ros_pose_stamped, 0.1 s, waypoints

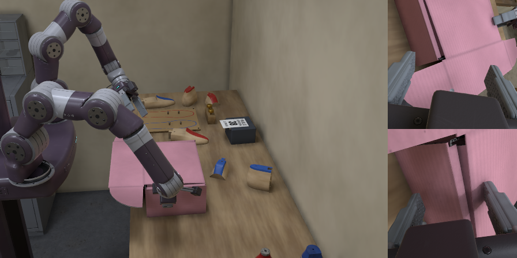R 459 -146 103, -2 74 -67, 2 67 74, 80. L 369 216 226, 44 -70 -57, -45 -72 53, 94. Base. Camera 421 -1293 949, 10 88 -47, 99 -11 0
right_pose: {position: {x: 0.4590, y: -0.1463, z: 0.1028}, orientation: {x: -0.007, y: -0.914, z: -0.406, w: 0.012}}
right_gripper: {position: 0.0801}
left_pose: {position: {x: 0.3693, y: 0.2160, z: 0.2255}, orientation: {x: 0.876, y: -0.136, z: 0.303, w: 0.350}}
left_gripper: {position: 0.0940}
base: {forward: 0.0000, left: 0.0000, turn_left: 0.000}

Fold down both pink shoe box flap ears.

right_pose: {position: {x: 0.4591, y: -0.1463, z: 0.1026}, orientation: {x: -0.010, y: -0.913, z: -0.406, w: 0.019}}
right_gripper: {position: 0.0800}
left_pose: {position: {x: 0.3557, y: 0.2116, z: 0.2086}, orientation: {x: 0.879, y: 0.066, z: 0.255, w: 0.398}}
base: {forward: 0.0003, left: -0.0008, turn_left: 0.001}
